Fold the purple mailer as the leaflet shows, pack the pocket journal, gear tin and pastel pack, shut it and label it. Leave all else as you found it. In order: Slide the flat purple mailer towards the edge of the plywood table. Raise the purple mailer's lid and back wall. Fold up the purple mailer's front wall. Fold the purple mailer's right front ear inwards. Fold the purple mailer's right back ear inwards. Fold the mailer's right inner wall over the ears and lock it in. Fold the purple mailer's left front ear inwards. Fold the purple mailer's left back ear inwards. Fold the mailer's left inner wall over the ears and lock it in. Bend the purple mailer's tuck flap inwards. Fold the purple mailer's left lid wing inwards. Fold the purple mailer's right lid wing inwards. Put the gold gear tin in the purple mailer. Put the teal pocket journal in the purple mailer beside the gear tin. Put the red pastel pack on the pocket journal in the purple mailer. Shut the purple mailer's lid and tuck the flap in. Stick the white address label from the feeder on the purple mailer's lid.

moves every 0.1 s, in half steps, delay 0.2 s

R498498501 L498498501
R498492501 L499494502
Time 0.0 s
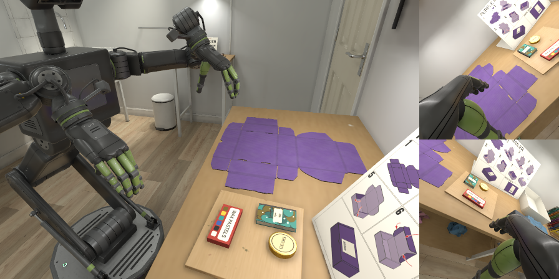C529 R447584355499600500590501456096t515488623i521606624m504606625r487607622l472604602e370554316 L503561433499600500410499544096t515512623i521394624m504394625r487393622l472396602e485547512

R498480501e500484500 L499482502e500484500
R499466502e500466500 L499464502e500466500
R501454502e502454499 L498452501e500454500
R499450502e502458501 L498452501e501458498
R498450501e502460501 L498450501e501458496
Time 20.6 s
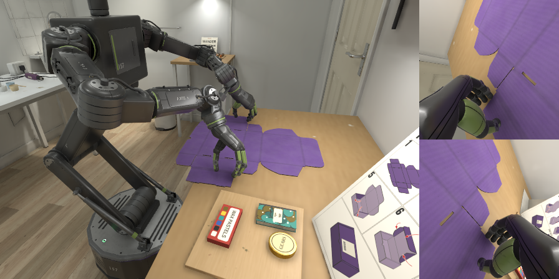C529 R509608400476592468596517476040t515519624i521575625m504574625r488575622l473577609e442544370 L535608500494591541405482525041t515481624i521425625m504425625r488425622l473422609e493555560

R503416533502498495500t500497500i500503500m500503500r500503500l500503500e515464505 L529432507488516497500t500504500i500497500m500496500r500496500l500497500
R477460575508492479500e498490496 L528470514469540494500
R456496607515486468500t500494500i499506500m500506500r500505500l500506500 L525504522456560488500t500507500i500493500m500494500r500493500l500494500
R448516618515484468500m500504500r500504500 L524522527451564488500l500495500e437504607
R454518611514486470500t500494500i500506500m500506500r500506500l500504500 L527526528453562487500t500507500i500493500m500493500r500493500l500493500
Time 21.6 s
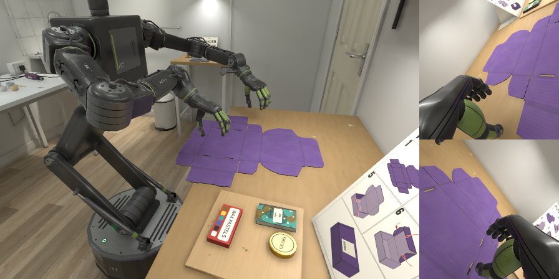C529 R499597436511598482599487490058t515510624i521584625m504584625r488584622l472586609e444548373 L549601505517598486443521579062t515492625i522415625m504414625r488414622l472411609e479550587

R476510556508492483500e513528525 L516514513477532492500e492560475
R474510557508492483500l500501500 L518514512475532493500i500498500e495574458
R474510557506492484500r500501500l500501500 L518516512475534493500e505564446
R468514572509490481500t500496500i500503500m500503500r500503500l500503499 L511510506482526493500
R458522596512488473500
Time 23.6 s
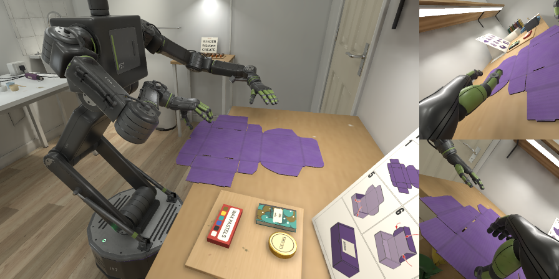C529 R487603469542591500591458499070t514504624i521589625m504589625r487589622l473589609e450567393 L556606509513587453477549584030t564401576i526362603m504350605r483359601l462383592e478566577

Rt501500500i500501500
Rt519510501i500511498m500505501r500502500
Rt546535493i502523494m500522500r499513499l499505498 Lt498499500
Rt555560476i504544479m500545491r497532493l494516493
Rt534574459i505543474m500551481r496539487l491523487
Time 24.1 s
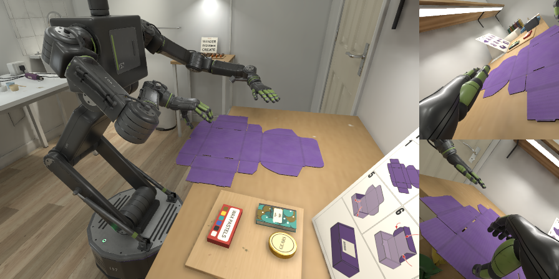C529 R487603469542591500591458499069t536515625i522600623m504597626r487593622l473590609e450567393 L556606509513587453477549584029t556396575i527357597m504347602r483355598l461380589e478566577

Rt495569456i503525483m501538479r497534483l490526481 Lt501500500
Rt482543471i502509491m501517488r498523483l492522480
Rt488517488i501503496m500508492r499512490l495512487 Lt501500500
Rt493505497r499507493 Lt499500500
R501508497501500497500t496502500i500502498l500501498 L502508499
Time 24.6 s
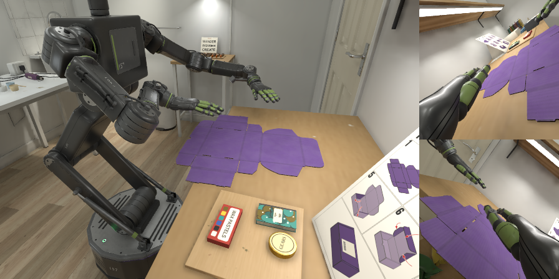C529 R487603469542591500591458499030t561601576i526641600m505651605r483640602l461620589e450567393 L556606509513587453477549584030t557397575i527357597m504347602r483355598l461380589e478566577

R511542495500498494500m500501499l500501499 L510544498500498500500t499500500
R522572491500498489500t498501499e481520495 L521580498
R526584489499498487500e482522499 L524596496500496500500
R527582491498496486500e483524505 L521588498
R521572493497496484500e485526511 L510552498
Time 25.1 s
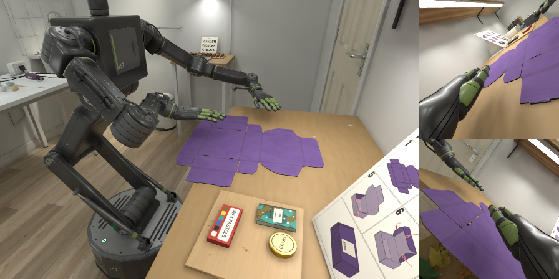C529 R492617468548588500588452500030t555604575i527643597m504654602r482645597l460623585e447571392 L560622508513587453475549584029t555396575i527357597m504347602r483355598l461380589e481571566

R518556492498498479500e489524515
R515538494495500472500
R514522496493500468500 L496498502
R514518496492500466500t499500500
R514516496492500466500 L500498494
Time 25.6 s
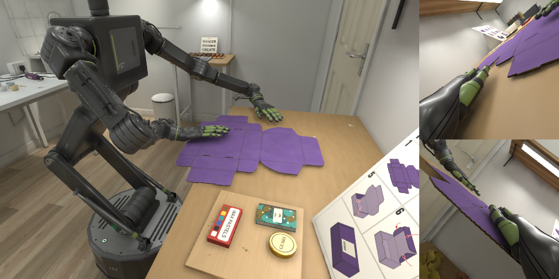C529 R498631466566575497575434504030t555604574i527643597m504654602r482645597l460623585e444579397 L561629508514587453475549584029t555396575i527357597m504347602r483355598l461380589e483572560

R507510497496498480500t500501500 L501496462
Rt501500500 L503496429
R498498496499500498500 L505496413
Rt501500500 L504496412
L501496421
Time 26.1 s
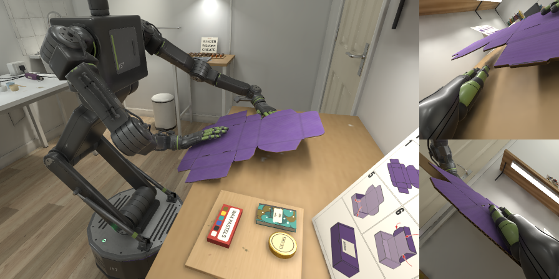C529 R500633466577563495563423507030t555604574i527643597m504654602r482645597l460623585e442582400 L562629496514587453475549584029t555396575i527357597m504347602r483355598l461380588e485573553

L499496425
L497496427
R498498501501500502500t501500500 L496496434
R494498500502502514500t500499501e508490492 L495496458
R489498500505502528500t501499501 Ll499498497
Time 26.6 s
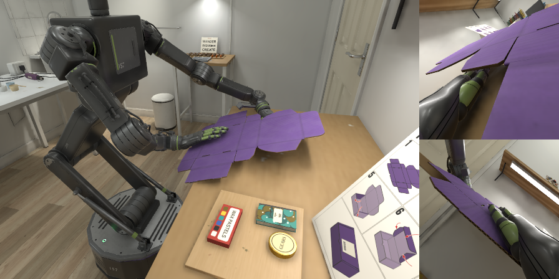C529 R500633466577564495564423507030t557604574i527643597m504654602r482645597l460623585e442582400 L563629475514587453475549584029t555396575i527357597m504347602r483355598l461379588e487572540

R486496502506502534500
R484494503506500534500t499501500
R484494503506500534500t501500500e509476481
R485496500504500535500t500500499r500499501e513476484
R485502500505500537500r500499502e509480485
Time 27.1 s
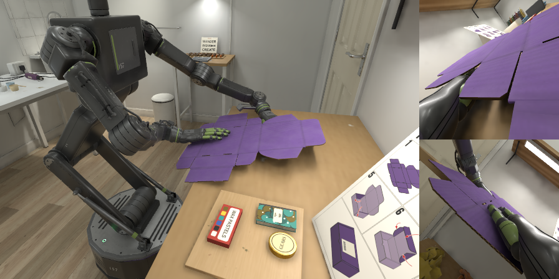C529 R496632466555583498583445503032t558603575i527645595m504655600r482646596l460623585e444577395 L563629474514587454475548584029t555396575i527357597m504347602r483355598l460380588e487572539

R486510502505500537500t498501500i500498503r500499502e509482490 L497490499499502498500
R489514500502500525500m501495506 L492456491500514500500
R495516498500500515500r501495507 L480424484502526499500e519470525
R497520497501500513500r501493508 L461414490504528500500e511474556
Rt501500500i501495507r501492510l500498503 L439428504510524502500t499499499
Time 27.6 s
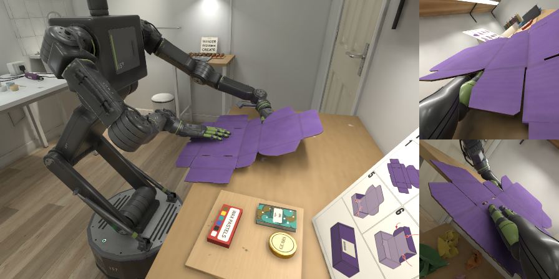C529 R493631467540592500592460502035t556604574i526648592m504659594r482650591l460624583e445574393 L561623472511587452481549585029t555397575i527357597m504347602r483355598l460380588e488571539

Ri501494507m501492510r501492510l500497503 L421448514514522503500
Ri501494507r501492510 L409470521520518500500
Ri501494507m501491510r501492509l500498502 L406494525526516500500
Rt499500501i501493507m501491510l500498503 L411512525530514500500e492476558
Rt498500501i501494506m502491510r501493507 L429530521533510501500
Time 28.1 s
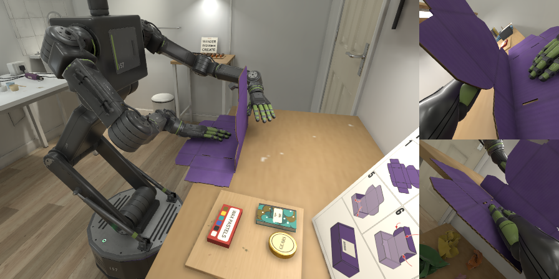C529 R493631467540592501592460501032t557604574i527645595m504656599r482646596l460623585e445573392 L540610476501594466500534594028t552395574i527357597m504347602r483355598l460380588e486566563

Ri501493506m502491509r501493507 L450538521530506500500
Rt499500500i501495505m502491509l501498502 L473526514519502499500t504501501
Ri501494506l501498502 L492510506
Ri501496503m501491509 Lt508504502
Ri501497502l500499500 Lt507504503
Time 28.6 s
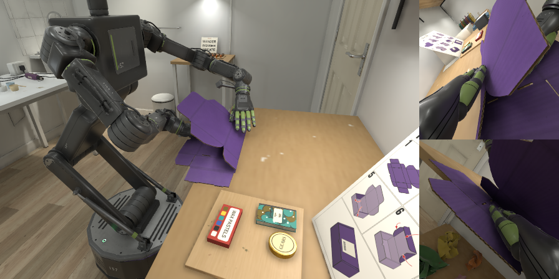C529 R494630467540592501592460501030t555604574i527644597m505654601r482645597l460622587e446573392 L528615481499599485504515599025t550392572i527357597m504347602r483355598l460379588e486562569

Ri501498501l500500499 Lt508505503
Ri501498500m501491509 Lt508505503
Lt508505504
Ri501499499m501490510l500501500 Lt510506504
Rt499501500i501498500m501490511
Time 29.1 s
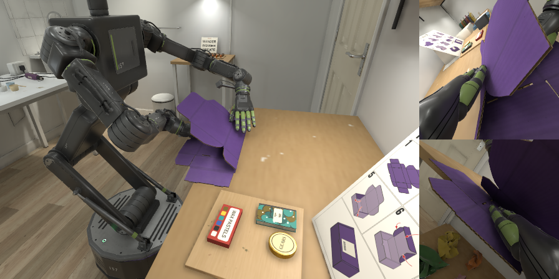C529 R493631467540592501592460501031t555604574i527645595m505655600r482646596l460622585e445573392 L528616481499599485503515599026t551393572i527357597m504347602r483355598l460379588e486562569

Ri500497502r501493508l500499501 L498506501503504497500t512507504
Rt500500501i500498502l500499501 Lt512507505
Rm501488513r501492509 L496506502t512508505
Rt501499501i500498503 Lt512508504
Rr501491509 Lt512508505
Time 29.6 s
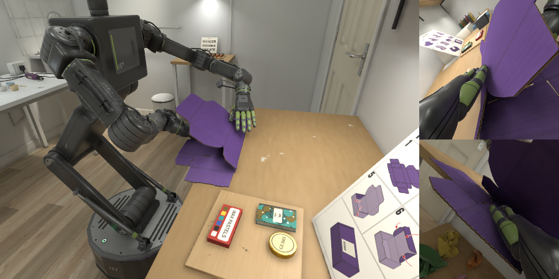C529 R493631467540592501592460501031t555604574i528644593m505655600r483646596l460623585e446573393 L528615481499599486503514599028t553395573i527357597m504347602r483355598l460379588e486562568

Rt501499500i499497504
Rr500491509 Lt513509504
Ri499497504 Lt512508504
Rt499500500i499497504r500491510 Lt510507505
Rt502499500i499497505m501488512 Lt512508504l500498497
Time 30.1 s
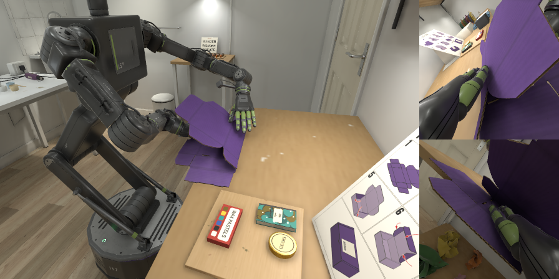C529 R493631467540592501592460501031t555604574i527644594m505655600r482646596l460623585e446573393 L528615481498599486503514599029t554396574i527357597m504347602r483355598l460379588e486562568

Rt503499500l499499501 Lt510507504
Rt501500500m501487512r501491509 Lt510507504
Rt499501500i499496505m501487513r501491509l499500500
Rm501486513l501500500
Ri499496505r501491509 L503504501498504496500t508505504
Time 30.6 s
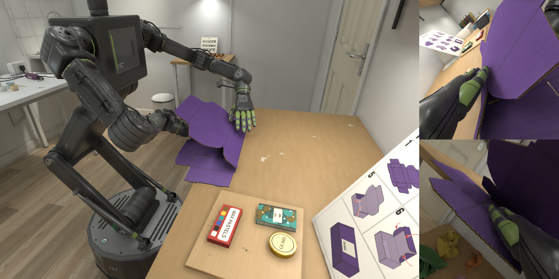C529 R493631467540592501592460501031t557603574i527644596m504654601r482645597l460622586e446573393 L528615481498599486503515599029t554397575i527357597m504347602r483355598l461379588e486562568

Rm501486513 L536482487480500498500t507505504
L574460471460494497500t504503503
L601470466457488496500t503503501
L606494473468486496500t500501500
Rm502486513r502491508 L593506509480488498500t498498498
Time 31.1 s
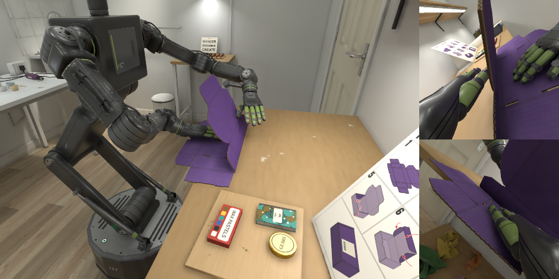C529 R493630467540592501592460501030t556604574i526644597m504653602r482645598l461622586e446573393 L542610475500593463498537593033t560400578i527357597m504347602r483355598l461379588e487566560

L574502551488490498500t498496497
Ri500496504 L557490593t498496497
Rr501491509 L535478618499498498500t497497498e508470535
Rr501492508 L500468624e485482582
L464462615t500500499e460496615
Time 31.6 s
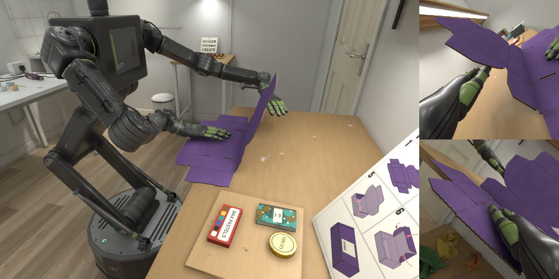C529 R494630467540591501591460501029t556604574i527644597m504653602r482644598l461622586e446573392 L561609492504589454492547588030t558397575i527357597m504347602r483355598l461379588e491563554

Rr502492509 L432466585e438502622
L412470553t499500500e428500613
Rm502486514r502491509 L422478526e442494583
L458488509e471496538
Rr502491508
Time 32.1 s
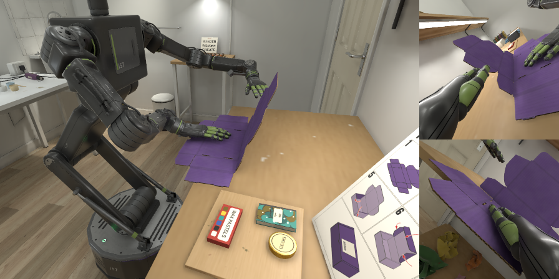C529 R494630467540592501592460501029t556604574i527644596m504653602r482645598l461622586e445573392 L546601513505589454492546588030t556397574i527357597m504347602r483355598l461379588e478562580

Ri499496505
Rm501486513r501492508
Rr501491509
Ri499496504
Ri500497503 L501500497
Ri500496504m502486513
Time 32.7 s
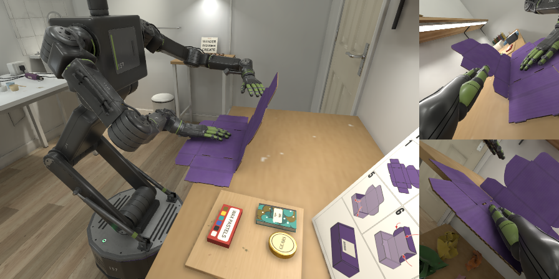C529 R494630467540592501592460501030t556604574i527644597m504654602r482644598l461622586e446573392 L543600513504589454492546588029t555396574i527357597m504347602r483355598l461379587e475562585

hold
Rr502492509
hold
Ri499496505
Rr502492508 Lt509506503i499504504m500501502
Lt523530518i498511511m500511510r500505505l500499498
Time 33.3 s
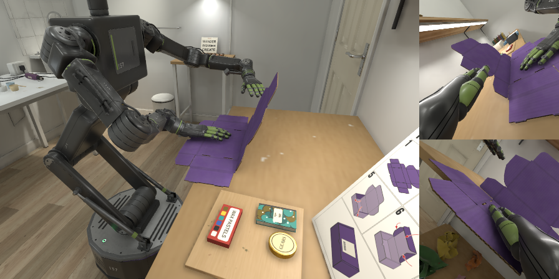C529 R494630467540592501591460501029t556604574i527644597m504653602r482645598l461622586e446573392 L543600513504589454492546588029t555396574i527357597m504347602r483355598l461379587e475562585

Ri499496504 Lt516559536i496526521m500523517r502515513l503503503
Ri499495504 Lt484583545i496527520m500537519r503522517l506507507
Lt446586532i497525515m500532512r504526517l509513511
Lt445559514i498515507m500522506r503521511l507508507
Ri499495506r501493507 Lt468530500m500510501r502515506l505507505
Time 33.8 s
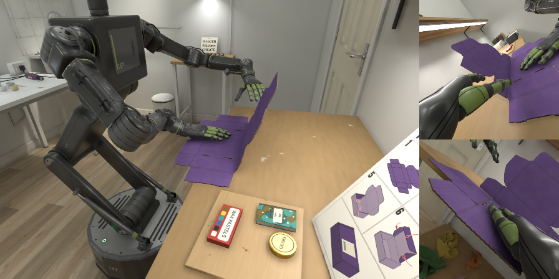C529 R494630467540591501591460501029t556604574i527643597m504653602r482645598l461622586e446573393 L543600513504589454492546588070t565466618i523383619m504378622r485374613l466386595e475562585

Lt490513497m500504501
Lt493505498
Ri500496505 Lr500501500
hold
R490498498 L471492499507502497500
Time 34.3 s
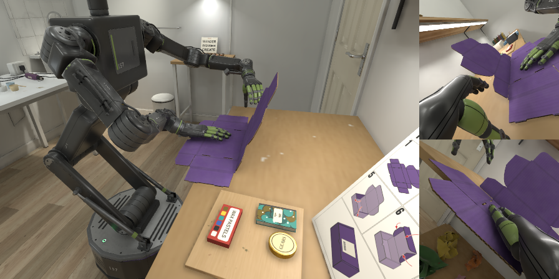C529 R494630467540592501592460501029t556604574i527643597m504653602r482645598l461622586e446573393 L543600513504589454492546588096t518512623i521394624m504393625r488392622l472396602e475562585

R490462498 L426482499519504490500
R477448488500490506500i499497503e502464464 L401482481524508485500
R451460466504472494500i500502498r500502498e473458431 L407490450523512484500
R430484447506460484500i500503496m499506495r499506494e436458401 L433504420522514484500
R417504437509450479500i500503496m499512489r499506494e405458394 L461516397515514485500
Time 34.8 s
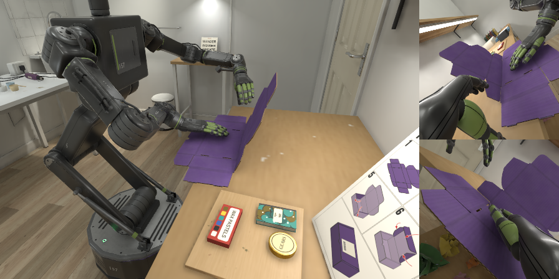C529 R490622465538592504592462507021t556604574i526639601m506640614r483638605l461622586e443567384 L528598511510594467499534594096t515512623i521394624m504393626r488393621l472396602e468556595

R415514443508448477500m499512489r499504496e386464405 L479522394512514488500
R419516452508452479500m499507493e382474426 L484518407511510491500
R418518461507454482500 L483514414512508493500
R412526476509458481500 L480512413515504494500
R410534492512464482500 L482510410518500497500
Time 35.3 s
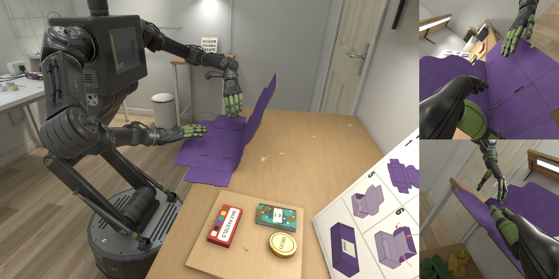C529 R469623451549582529571443541029t555604574i527643597m505653603r482645598l461622586e415558361 L520603485517596479514519597096t515512623i521394624m504393626r488393621l472396602e480561579

R425548503513470486500e479524507 L481514408518500497500
R447560509514478487500 L482518412518500497500
R478572514512486488500 L489530444512500497500
R502576514509494492500 L494542481
R509550511505500496500 L496544502
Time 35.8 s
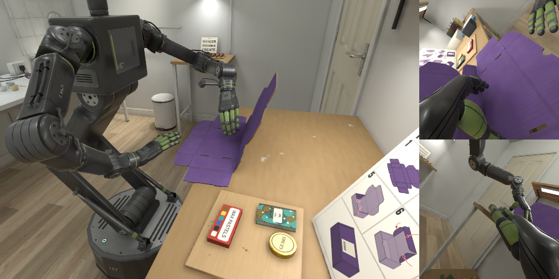C529 R450636451550570551549428550029t555604574i527643597m504654602r482645598l461622586e411566364 L516608461520598495515502599096t515512623i521394624m504393626r488393621l472396602e489564557

L497536503
L499526503
L500526506m500499500
hold
Lt502497501m501498500
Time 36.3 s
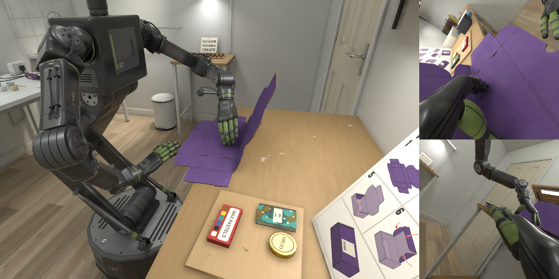C529 R451644453552566554546425548029t555604574i527643597m504654602r482645598l461622586e414572368 L515614460521598495515502599096t514514622i521395624m504395625r488393621l472396602e488567556

hold
Lt502496501
R503500501 Lt503496501i501500500m501497500
R504502500 Lt503495501
Li501502500
Lt503495501i501504501
Lt503494502i500505502
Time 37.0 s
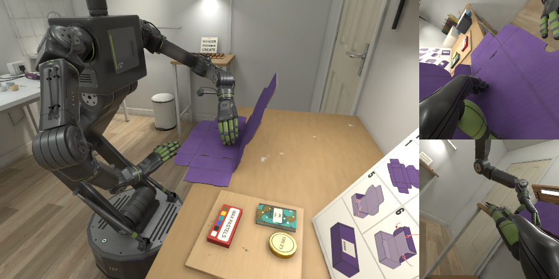C529 R451645453552567554546425548029t555604574i527643597m504654602r482645598l461622586e414572369 L515614460522598495515502599096t514513622i521394624m504394625r488393621l472396602e488567556

Lt503495501i500507502
Li500509502
Li500510502
Li500511503
Lt503494502i500513504
Li500514504
Lt503494502
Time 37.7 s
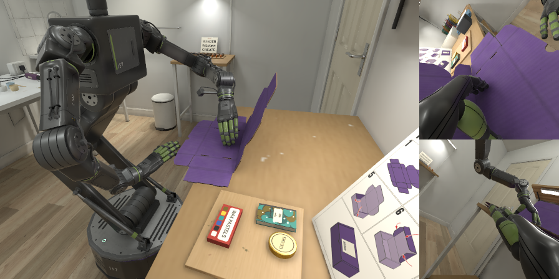C529 R451645453552566554546425548029t555604574i527643597m504654602r482645598l461622586e414572369 L515614460521598495515502599096t515514622i521395624m504393625r488393621l472396602e488567556

Li501512503m500501500
hold
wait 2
R534498503
R563496506500502500500 Lt504493501
R569492510498504501500
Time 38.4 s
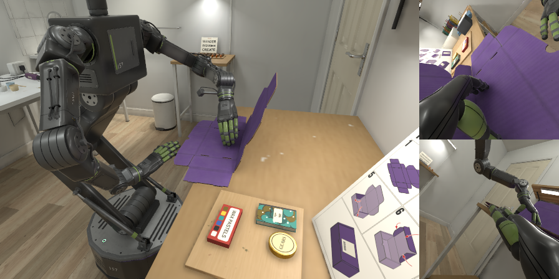C529 R452645453551567554546425548029t555604574i527643597m504654602r482645598l461622586e415572369 L515614459521598494516503599096t514515622i520397625m504393625r488393621l472396602e488567556

R560486509498506501500 Li502512502
R531468513499510503500 Lt505493502i501512503
R508452514497516503500 Lt504493502i501513503
R498446520495524504500e472496486
R501442528494530507500m500501498e476506495 Le499502503
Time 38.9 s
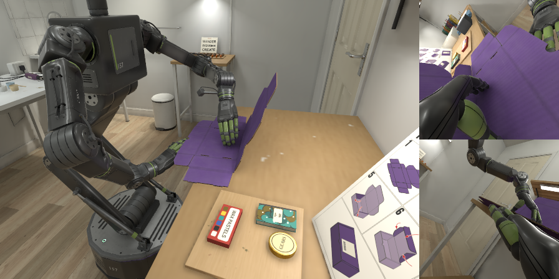C529 R466640455554568550550427546028t555604574i527643597m504652604r482645598l461622586e417570368 L515614459521598494515502599096t515515621i521396625m504393625r488393621l472396602e488567556

R511434530492534512500m500504495r501505494e482512503
R521430528488538518500m500505494e498516512
R532436524486538523500l499501499e525520524
R538446519487536525500m500505494r500510489l499501499e547520534
R541456511487532531500m500505494r498511488 Lt507493502i502512503
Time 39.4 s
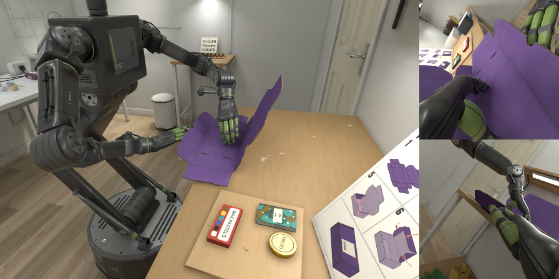C529 R467626460556578529570437534027t555604574i527643597m505650606r483638605l461622586e413573369 L516613459522597494516503599096t512515621i520397625m504393625r488393621l472396602e488566556

R540470503488528538500m500501499r496509489 Lt507494502
R539478499487524542500m500499501 Lt508494502i503512503
R536484498491522541500m500498502r495504494
R523494497496514526500m499499501r498500499 Lt509494502
Rm498499502r500497504
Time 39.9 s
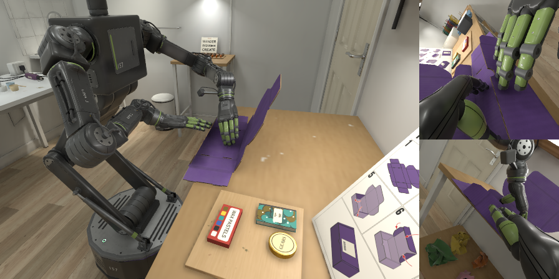C529 R475617462532595507593468517029t555604574i527643597m505654601r484647595l460623585e428575378 L516614459521597494515503599096t513514622i520397625m504393625r488393621l472396602e488566556

Rm497500501 Lt509495501
R505502496m496500501r501498503
Rm495500500 Lt509495501
R505504496499504503500 Lt510495501
R505504496m495498501
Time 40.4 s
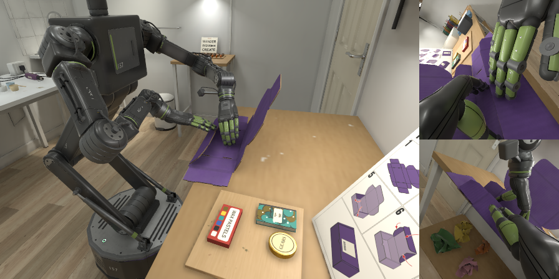C529 R477616462522597504597478513029t555604574i527643597m507653603r482645597l460623585e433575381 L516614459522597494516503599096t514514622i521397625m504393625r488393621l472396602e488566556

Rm495500499 Lt509495501
Rm494500500
R505504496
Lt508495501
Rm494499500
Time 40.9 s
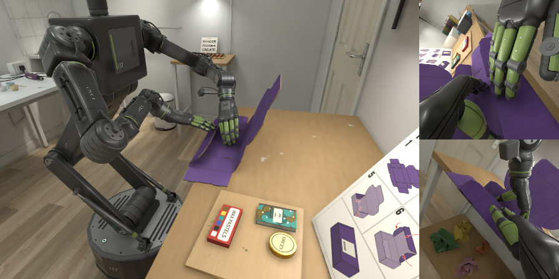C529 R477616462522598503597478513029t555604574i527643597m506654602r483645597l460623585e433575381 L516614460522597494516502599096t514514622i521397625m504393625r488393621l472396602e488566556

hold
hold
Rm495498502 Lt507495501
Rm495500501
hold
R502506495501502497500m496499501e500496496
